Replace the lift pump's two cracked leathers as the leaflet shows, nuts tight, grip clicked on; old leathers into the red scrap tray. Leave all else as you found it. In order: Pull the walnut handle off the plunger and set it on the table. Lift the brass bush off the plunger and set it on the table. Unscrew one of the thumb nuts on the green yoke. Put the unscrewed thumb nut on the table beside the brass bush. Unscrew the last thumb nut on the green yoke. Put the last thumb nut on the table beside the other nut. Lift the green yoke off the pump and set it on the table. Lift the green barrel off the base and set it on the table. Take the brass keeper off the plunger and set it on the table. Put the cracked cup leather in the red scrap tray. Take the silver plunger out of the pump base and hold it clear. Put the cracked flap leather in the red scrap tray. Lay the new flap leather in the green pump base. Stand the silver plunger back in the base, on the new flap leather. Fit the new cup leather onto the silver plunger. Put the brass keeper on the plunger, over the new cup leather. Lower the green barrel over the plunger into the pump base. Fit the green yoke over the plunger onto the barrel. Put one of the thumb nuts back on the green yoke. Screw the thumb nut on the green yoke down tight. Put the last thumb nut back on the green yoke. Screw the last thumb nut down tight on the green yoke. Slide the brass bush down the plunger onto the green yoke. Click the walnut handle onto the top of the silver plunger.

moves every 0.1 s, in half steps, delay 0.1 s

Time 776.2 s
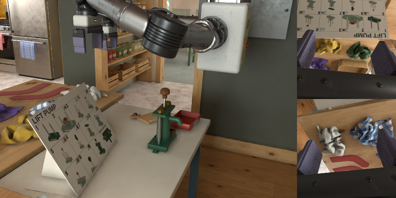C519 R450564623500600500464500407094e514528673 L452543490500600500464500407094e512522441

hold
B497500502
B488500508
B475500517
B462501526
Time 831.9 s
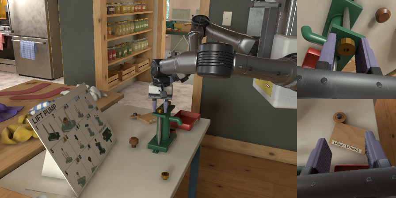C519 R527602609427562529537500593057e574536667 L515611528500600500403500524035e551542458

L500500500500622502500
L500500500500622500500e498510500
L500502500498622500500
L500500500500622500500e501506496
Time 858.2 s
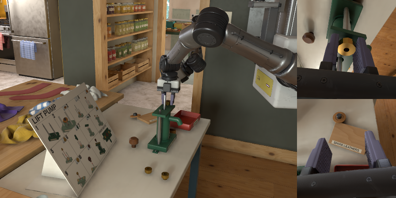C519 R527602609427562529537500593057e574536667 L525611552500600500597500475028e551521488

hold
hold
L500500500500510500500
L500500500500550500500
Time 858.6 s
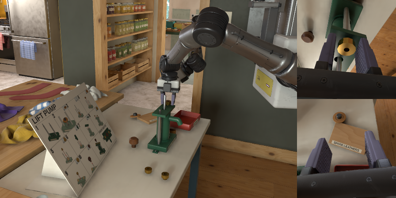C519 R527602609427562529537500593057e574536667 L525611552500600500597500475035e551521488

L500500500500594502500
L500500500500616502500e490528478
L500500500500620500500
L500500500500622500500e491526482
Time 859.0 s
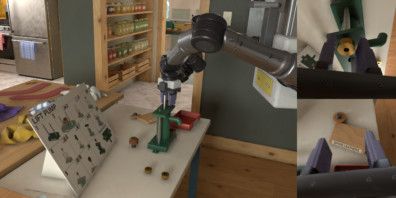C519 R527602609427562529537500593057e574536667 L525611552500600500561500421035e550526485

L500502500500622500500
L500500500500622500500
L500502498500622500500e494524487
L500500500500622500500
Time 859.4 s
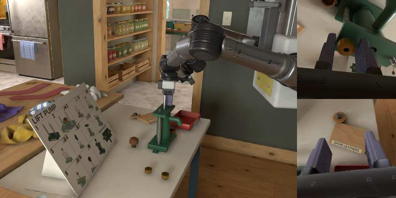C519 R527602609427562529537500593057e574536667 L525611552500600500477500403035e548532481

L500500500500622502500
L500500500500620500500e496520491
L500500500500622500500
L500500502500622500500
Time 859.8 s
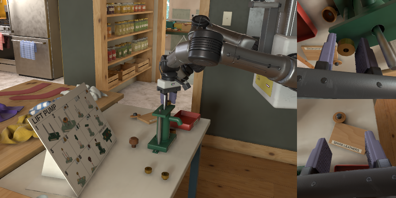C519 R527602609427562529537500593057e574536667 L525611552500600500410500455035e547537478

L500500500500622502500e497516493
L500500500500620502500
L500500500500620500500
L500502500498622500500e497518495
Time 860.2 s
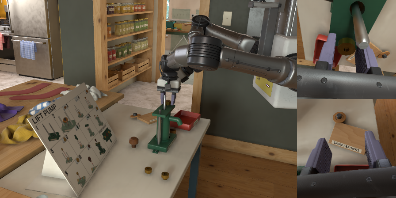C519 R527602609427562529537500593057e574536667 L525611552500600501409500541035e546540477

L500500500500622502500
L500500500500622500500e498510498
L500500500500622500500
L500500500500622500500
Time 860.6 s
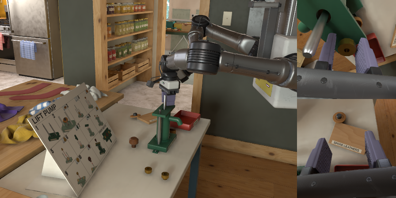C519 R527602609427562529537500593057e574536667 L525611552501600500473500596035e546544476

L500502500500622500500e499512496
L500500500500622502500
L500498500500616502465
L500500500500582500500e500504498
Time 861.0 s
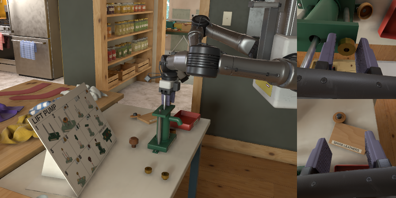C519 R527602609427562529537500593057e574536667 L525611552500600500557500582035e545547475

L500500500500544500500
L500500500500518500500
hold
hold
